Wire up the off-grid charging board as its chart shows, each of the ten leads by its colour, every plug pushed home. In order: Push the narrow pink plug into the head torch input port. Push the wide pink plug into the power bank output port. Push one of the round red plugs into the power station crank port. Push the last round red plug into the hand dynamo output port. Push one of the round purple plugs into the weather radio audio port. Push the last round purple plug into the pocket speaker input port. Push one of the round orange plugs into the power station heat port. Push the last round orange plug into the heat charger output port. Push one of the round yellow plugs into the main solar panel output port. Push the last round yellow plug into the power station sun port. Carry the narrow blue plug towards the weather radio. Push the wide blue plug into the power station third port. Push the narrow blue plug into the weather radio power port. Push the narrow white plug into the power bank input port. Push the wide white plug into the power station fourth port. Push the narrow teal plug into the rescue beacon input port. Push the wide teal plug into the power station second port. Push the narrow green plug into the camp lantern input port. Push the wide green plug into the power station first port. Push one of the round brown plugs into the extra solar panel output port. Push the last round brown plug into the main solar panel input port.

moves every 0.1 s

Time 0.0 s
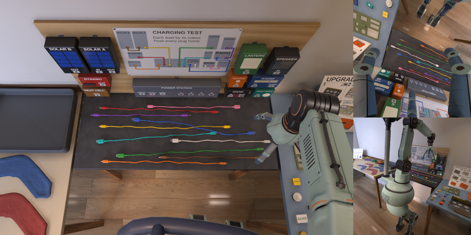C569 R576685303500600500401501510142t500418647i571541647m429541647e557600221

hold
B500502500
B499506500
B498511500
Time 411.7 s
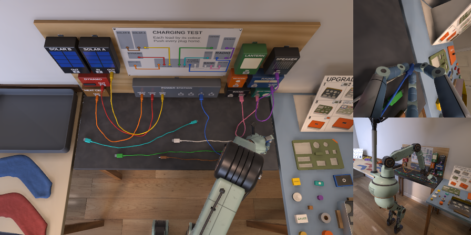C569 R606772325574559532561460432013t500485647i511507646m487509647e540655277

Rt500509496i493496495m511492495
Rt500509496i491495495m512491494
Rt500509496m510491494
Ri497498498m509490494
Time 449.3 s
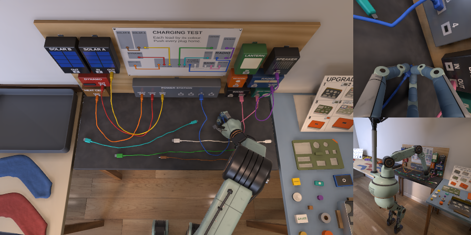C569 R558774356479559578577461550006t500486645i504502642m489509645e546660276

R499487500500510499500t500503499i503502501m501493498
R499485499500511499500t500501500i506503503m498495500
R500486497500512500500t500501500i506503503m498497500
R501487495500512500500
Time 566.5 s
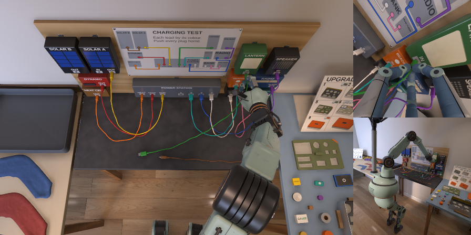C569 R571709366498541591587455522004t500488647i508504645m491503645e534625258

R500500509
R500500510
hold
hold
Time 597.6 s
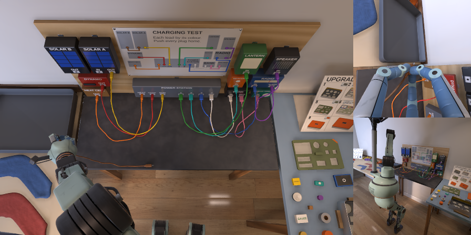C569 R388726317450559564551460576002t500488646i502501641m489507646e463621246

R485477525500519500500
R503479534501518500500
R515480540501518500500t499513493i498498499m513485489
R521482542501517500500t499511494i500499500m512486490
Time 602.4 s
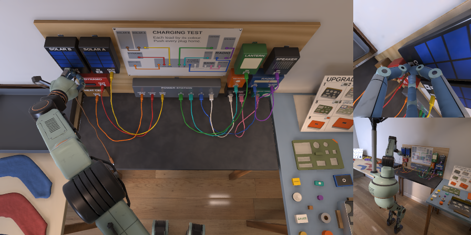C569 R405707374502551586587457524002t500488645i502501642m488506645e457638262

Rt498518489
Rt498518490
Rt498518489
Rt498518489
Rt498518489
Rt498518490
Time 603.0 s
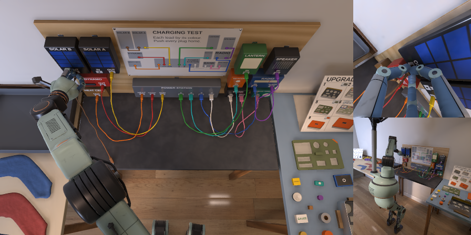C569 R405707374501551586587457524002t500488645i502501642m488506645e457638262

R500502506t498518490i495496497
Rt498518490
R500502507t498518489
Rt498518489
Rt498519489
Rt498518489
Rt498518489
Rt498518489i496497497
Rt498517490m520484485
R500502506t499509496i498498499m509491494
R500502503t500499500i500500501m500500501
R500502502t500497500i502501500m498501500
R500501501t500496500i504502500m497502500
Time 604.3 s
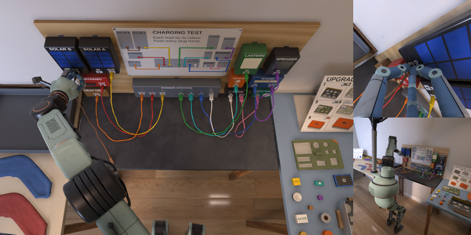C569 R405707374501551586587457524005t500486645i502501642m487508646e457638262

R500501499t500496500i505502500m496501499
R500500498
R500499497i506504502m498500500
R500498495t500498501i508505503m499501501
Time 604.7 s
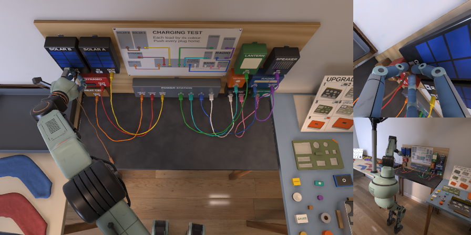C569 R405707373501551586587457524014t500483645i508504642m484509645e457637261

R500496493500503500500t500498501i508506504m499501501
R500493491500506500500t500498501i507504503
R499492489500509501500i504503502
R499491487499511501500t500498500i503502501m499501500
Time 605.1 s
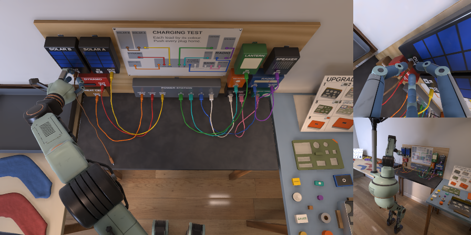C569 R405705369507550586589458517022t500481646i516509646m483510646e456636259

R501493484499512500500t500497500i504502500m497502500
R503496481499513500500t500498500i502501500m499501500
R506500476499515501500t500493500i507504500m494504500
R509505470499517501500t500496500i503502500m498501500
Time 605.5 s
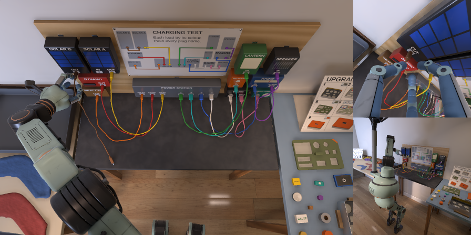C569 R407703361523552582591459500030t500477646i520511646m480511646e452636256

R510510469499518500500t500492500i507504500m493504500
R511514469499519500500
R510519470499520500500
R510523473499519501500t500499500
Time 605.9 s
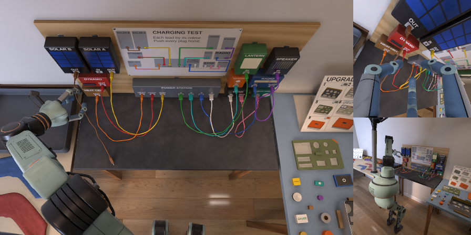C569 R412708347544553573588460476044t500469646i526515646m474515646e447639254

R509526474499519501500
R509527475499520500500
R509528475499520500500
R509527476499519501500
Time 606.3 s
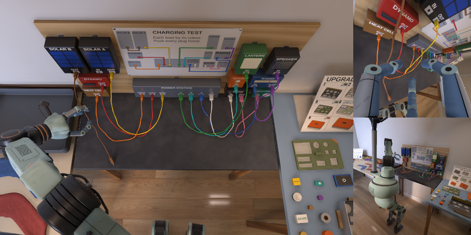C569 R417720335562554557578460452045t500469646i526515646m473515646e441647255

R509528476499519501500
R508529477499519501500
R508530479499518500500
R508531481499519500500
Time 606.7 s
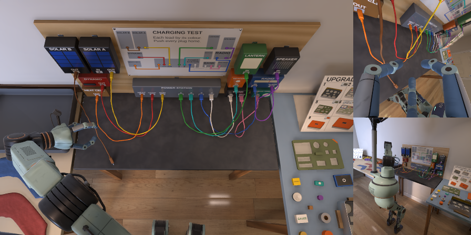C569 R421732325575555537562461432045t500469646i526515646m473515646e437657257

R507531483499519501500
R507532483499518501500
R507534483499519501500
R507533484499519501500
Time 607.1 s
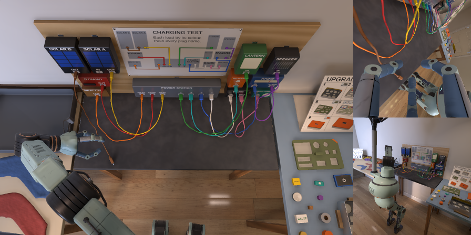C569 R424747316581557514542461418045t500469646i526515646m473515646e434671260

R506530486499517501500
R506525489499514501500
R506520492500512501500
R506515495500510500500
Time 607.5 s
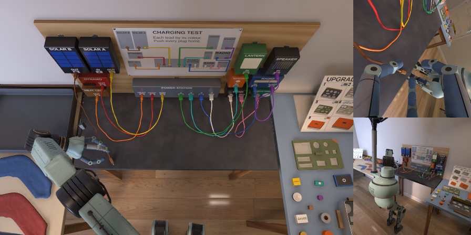C569 R426758310581558495523461411045t500469646i527515646m473515646e434682263

R506511497499508500500
R506510499499507501500
R505509500500507501500
R504508500500506500500
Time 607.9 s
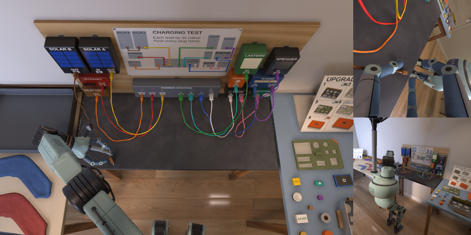C569 R429762309580558486513460409045t500469646i527515646m473515646e436687266

R503506500500504500500
R502504499500503500500
hold
R501501500
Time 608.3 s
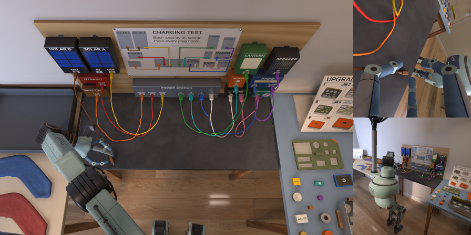C569 R430764309579558482508460409045t500469646i527515646m473515646e437690266

hold
hold
hold
R500503497500503500500i499500500m501499500
